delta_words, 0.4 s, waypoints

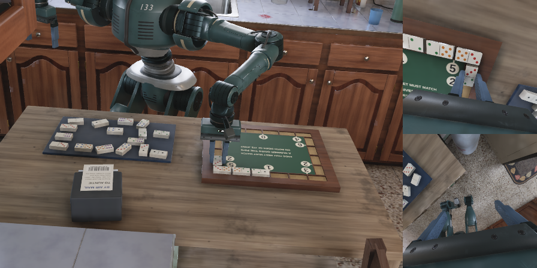R -505 584 1593, 0 100 0, -88 0 48, 110. L 102 764 1192, 1 100 1, -100 1 2, 24. Base. Camera 1647, 3 50 87, 100 -7 0

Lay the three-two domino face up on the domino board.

R right 0 L tipaway 0 open 15
